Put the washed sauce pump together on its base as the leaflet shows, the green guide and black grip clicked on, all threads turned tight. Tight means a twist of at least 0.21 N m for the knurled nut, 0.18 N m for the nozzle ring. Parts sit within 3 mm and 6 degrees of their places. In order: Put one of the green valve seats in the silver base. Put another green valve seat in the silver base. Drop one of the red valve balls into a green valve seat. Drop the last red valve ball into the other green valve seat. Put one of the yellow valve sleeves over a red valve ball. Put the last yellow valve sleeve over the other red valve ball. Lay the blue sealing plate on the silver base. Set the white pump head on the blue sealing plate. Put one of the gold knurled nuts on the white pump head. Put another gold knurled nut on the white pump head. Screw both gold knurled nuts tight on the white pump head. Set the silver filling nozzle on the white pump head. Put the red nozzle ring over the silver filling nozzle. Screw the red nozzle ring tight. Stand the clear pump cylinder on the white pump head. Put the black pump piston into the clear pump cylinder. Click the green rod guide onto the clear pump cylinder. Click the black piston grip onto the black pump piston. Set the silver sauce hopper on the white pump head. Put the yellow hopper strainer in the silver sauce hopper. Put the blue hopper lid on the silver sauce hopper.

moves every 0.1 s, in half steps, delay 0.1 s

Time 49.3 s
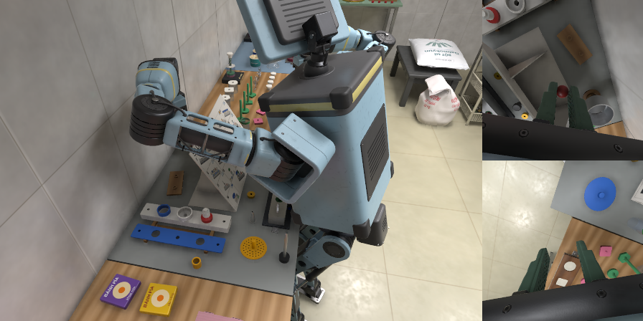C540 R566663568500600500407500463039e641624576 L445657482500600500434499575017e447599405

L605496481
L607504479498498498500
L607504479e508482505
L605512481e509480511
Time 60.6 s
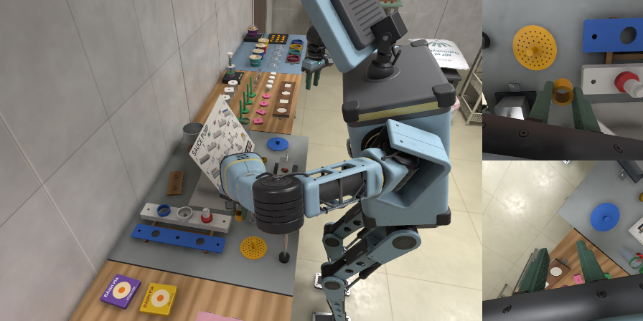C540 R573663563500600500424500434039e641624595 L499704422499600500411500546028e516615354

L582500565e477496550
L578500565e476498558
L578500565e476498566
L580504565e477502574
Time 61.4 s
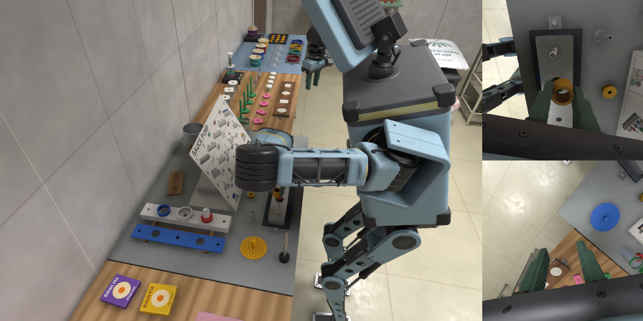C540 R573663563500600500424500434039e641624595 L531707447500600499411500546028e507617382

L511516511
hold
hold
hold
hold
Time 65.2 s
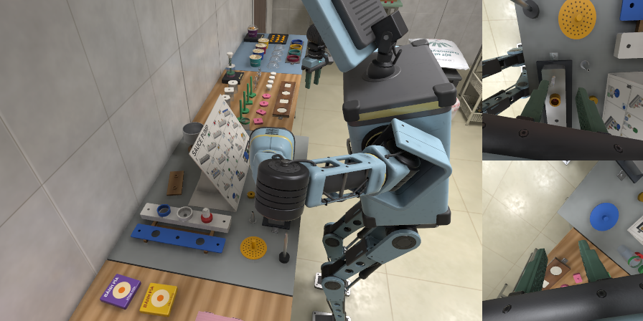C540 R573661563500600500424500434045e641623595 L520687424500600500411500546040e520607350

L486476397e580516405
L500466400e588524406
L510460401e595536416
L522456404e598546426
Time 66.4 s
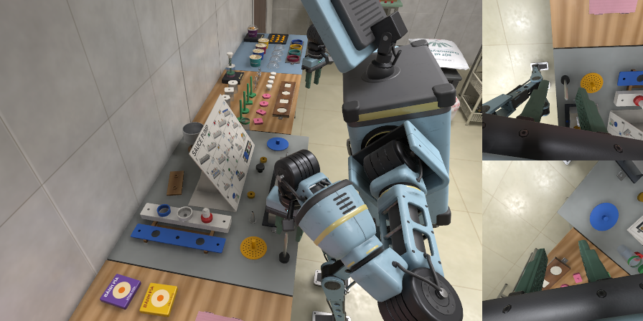C540 R573661563500600500424500435045e641624595 L527663368500600501411500546040e573634311

hold
L500500500 B501500500
B508498500
B521495500
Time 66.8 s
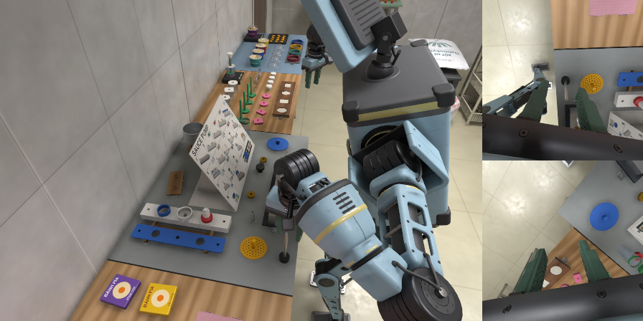C540 R573661563500600500424500434045e640624596 L527663369500600500411500546040e572633311

B536491500
B548488500
B554486500
B556486500
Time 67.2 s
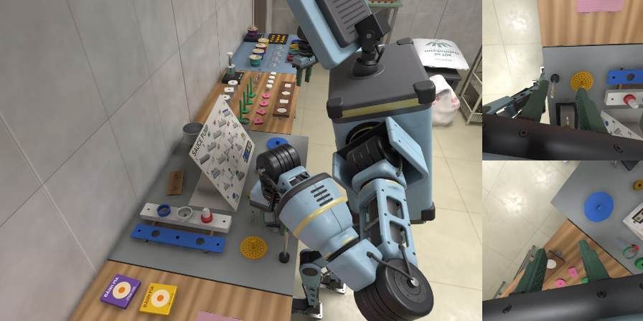C540 R558661570500600500424500434045e623624605 L512663376500600500411500546040e555633320

B554487500
B547489500
B536491500
B521494500
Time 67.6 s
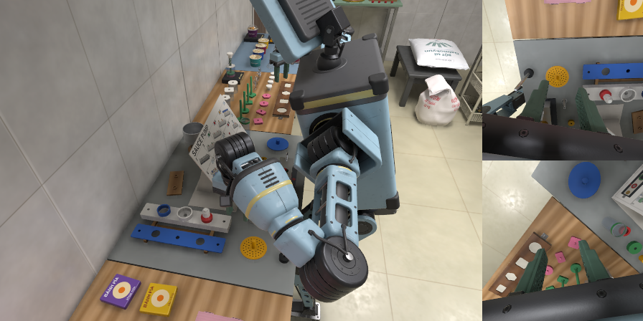C540 R537661581500600500424500434045e604624614 L491663387500600500411500546040e535633330

hold
hold
hold
hold
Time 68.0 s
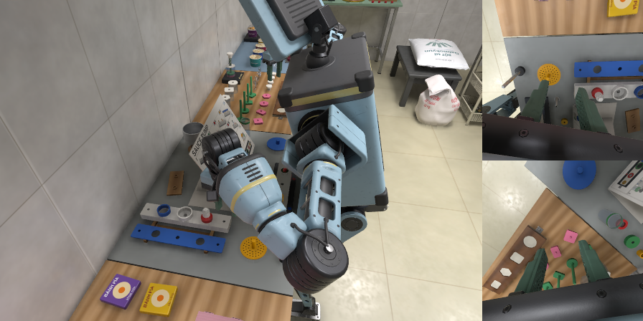C540 R535661582500600500424500434045e602624615 L489663388500600500411500546040e534633331

hold
hold
hold
hold
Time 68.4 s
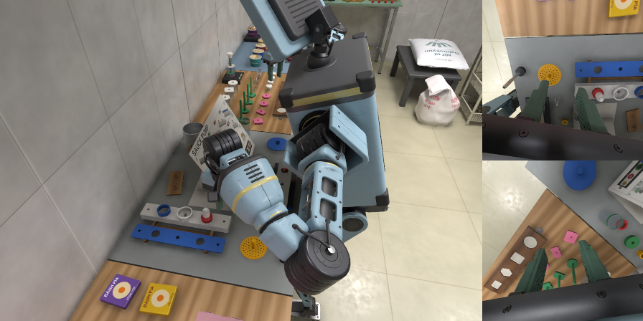C540 R534661583500600500424500434045e602624615 L489663388500600500411500546040e534633331

hold
hold
R466510500
R434520500502498502500
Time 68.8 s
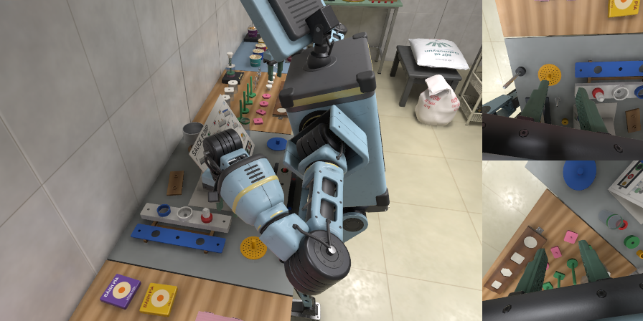C540 R534661582500600500424500434045e602624615 L489663388500600500411500546040e534633331

R408528500504496504500
R398528500504498504500
R396530498504498504500
R398530498504496506500
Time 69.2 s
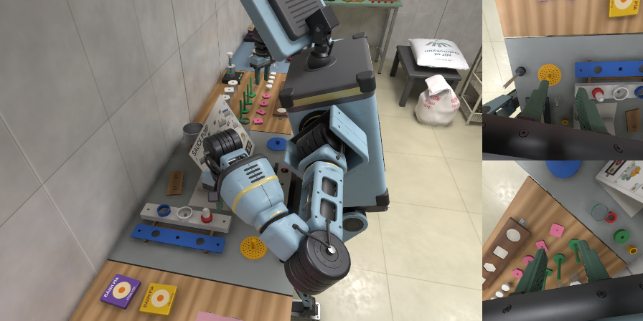C540 R517666582498600502426500433045e583628619 L489663388500600500411500546040e534633331

R398530498504496506500
R396530498504498506500e413520487
R396532498504498504500e413516481
R394530501504496506500
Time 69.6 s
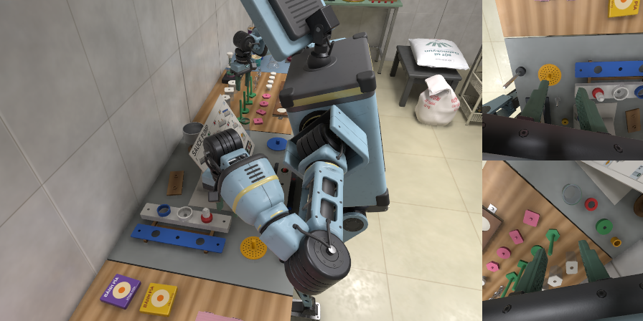C540 R492674582495600505427500432045e558634616 L489663388500600500411500546040e534633331

R394530501504496506500
R398530500504498506500
R396532498504498506500
R398536498504496506500
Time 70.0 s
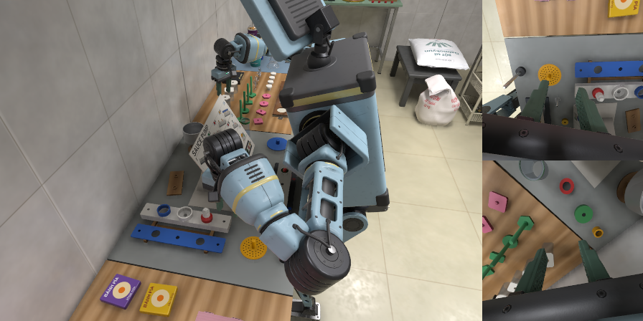C540 R470681582492599508429500430045e541638609 L489663388500600500411500546040e534633331

R404546500
R412560501504498504500
R428576500504498506500
R444588501504496506500
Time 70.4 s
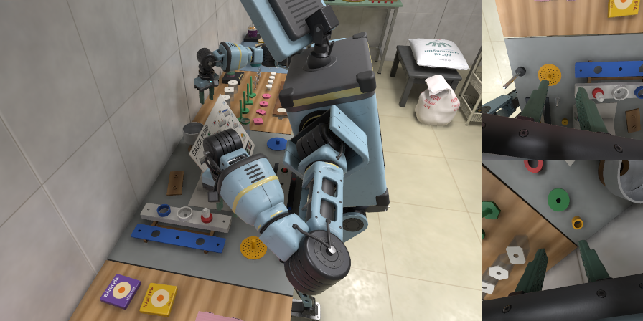C540 R452690582490599511430501429045e530642602 L489663388500600500411500546040e534633331

R464594502504496506500
R480592501504498506500
R492572502
R496548502502498504500
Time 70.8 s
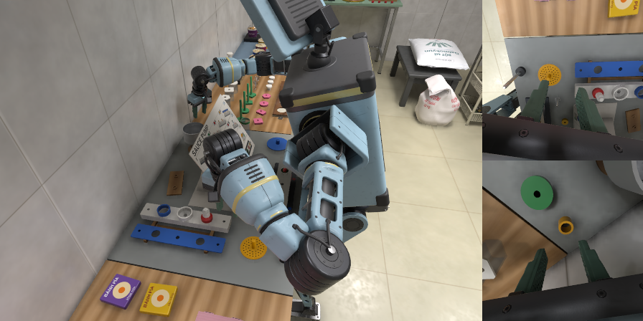C540 R444712582486598514432501427045e525651595 L489663388500600500411500546040e534633331

R500524502
hold
hold
R500500500
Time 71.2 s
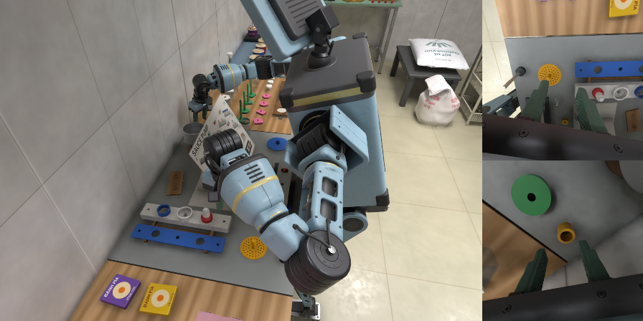C540 R444716582485598514432500426045e526652595 L489663388500600500411500546040e534633331

R498506500
R492528499
R486552495
R490560495
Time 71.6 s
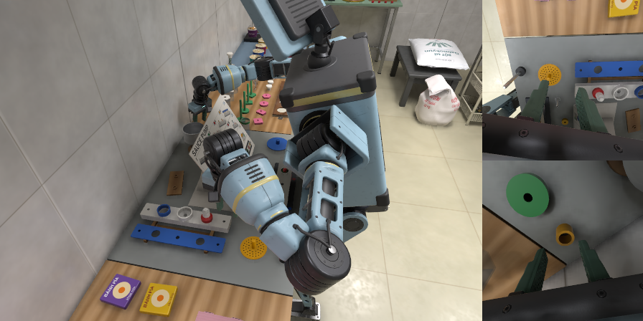C540 R442720582485598514432500426045e525653594 L489663388500600500411500546040e534633331

R496548498
R500528500
hold
R500500500
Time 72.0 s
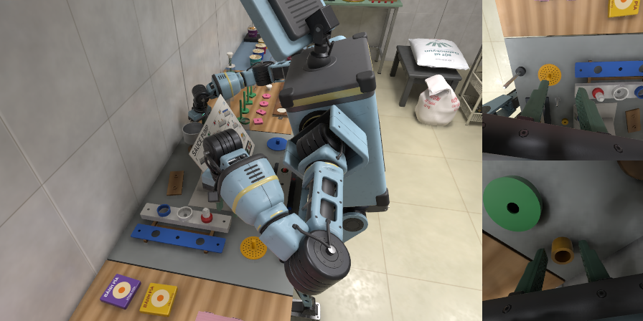C540 R441729581485598514432500426045e523657590 L489663388500600500411500546040e534633331

R500500500500500500475
hold
hold
hold
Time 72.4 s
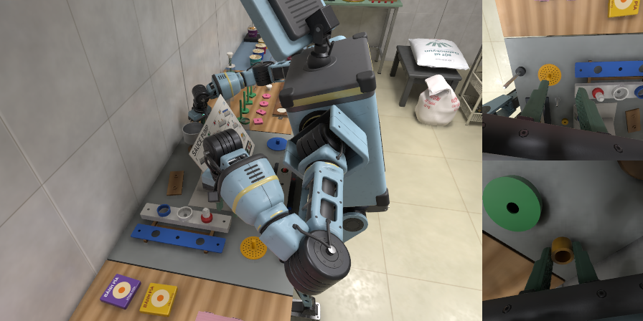C540 R442729581485598514432500426028e523657590 L489663388500600500411500546040e534633331

hold
hold
R500468500500506500490
R502436500500512500500
R502408502500528500500
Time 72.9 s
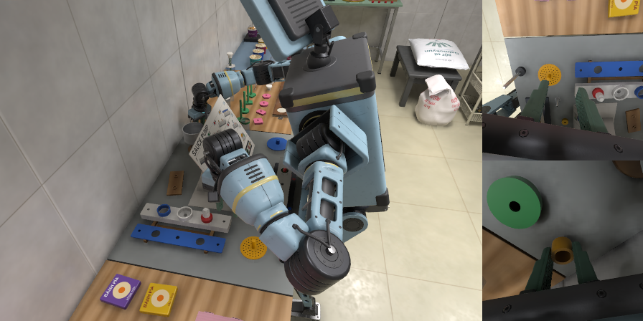C540 R441724581485598515430500428028e523657590 L489663388500600500411500546040e534633331

R504400502500542498500
R506392500500550500500
R514394497500552500500
R532402494500552500500
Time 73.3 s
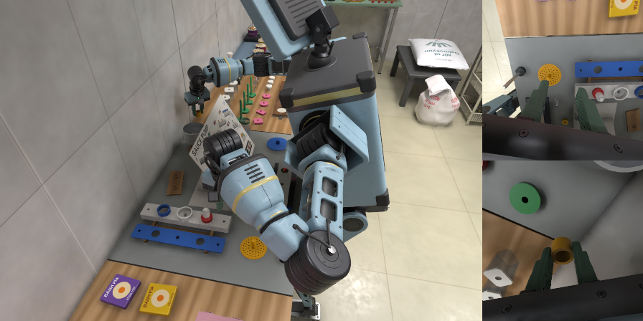C540 R443700581491598519409500458028e522646593 L489663388500600500411500546040e534633331

R553410489500552498500
R575434481500552498500
R591454474500552500500e538472538
R602478472500550500500e547460543
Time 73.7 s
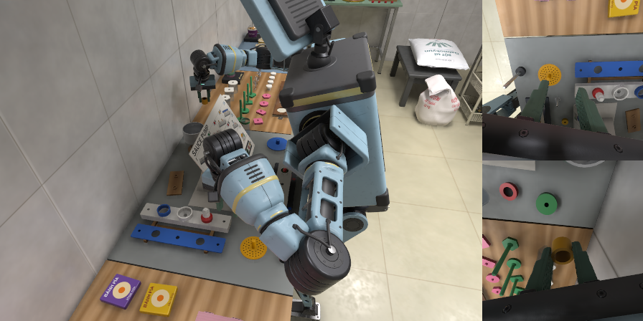C540 R458685577498598521400499495028e527640600 L489663388500600500411500546040e534633331

R606492471500550498500e549460541
R608504469498552498500e548468535
R606504467498552498500e546476531
R606502465498552498500e544488525
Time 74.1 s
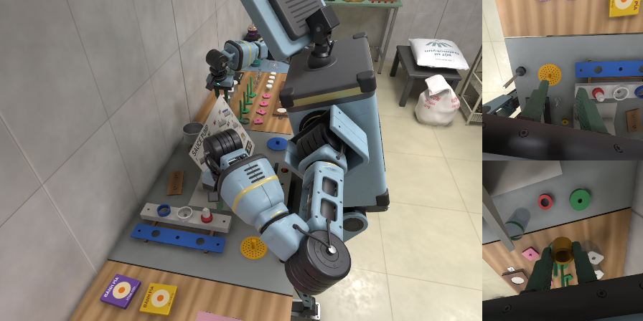C540 R478683572505598520404499528028e535634606 L489663388500600500411500546040e534633331

R606504459498552498500
R597502448500552500500
R588506434500552498500
R573504419498552498500e486488493
